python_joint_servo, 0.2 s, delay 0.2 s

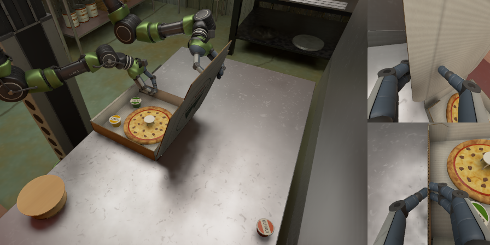R joints -55 -6 105 -4 -42 128, 433 134 47, 70 2 -72, 3 -100 0, 0, tips 0 -7 145, 12 8 146, -12 7 146. L joints 10 20 88 77 -93 44, 698 132 214, 71 -54 -45, -53 -83 17, 36, tips 0 27 146, 12 -24 146, -12 -27 147. Torso joints 707. Base. Camera 939 -547 710, -32 61 -72, 88 47 0
right.servo_j([-0.957, -0.106, 1.832, -0.069, -0.737, 2.233])
right.gripper.move(0.000)
right.move_thumb(0.000, -0.007, 0.145)
right.move_index(0.012, 0.008, 0.146)
right.move_middle(-0.012, 0.007, 0.146)
left.servo_j([0.182, 0.355, 1.542, 1.335, -1.619, 0.768])
left.gripper.move(0.036)
left.move_thumb(0.000, 0.027, 0.146)
left.move_index(0.012, -0.024, 0.146)
left.move_middle(-0.012, -0.027, 0.147)
torso.move(0.707)
base.move(0.000, 0.000, 0.000)

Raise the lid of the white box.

right.servo_j([-0.956, -0.106, 1.832, -0.064, -0.736, 2.229])
right.move_thumb(0.000, 0.013, 0.134)
right.move_index(0.012, -0.009, 0.137)
right.move_middle(-0.012, -0.011, 0.137)
left.servo_j([0.208, 0.094, 2.033, 1.250, -1.690, 0.701])
left.move_index(0.012, -0.026, 0.146)
left.move_middle(-0.012, -0.026, 0.147)
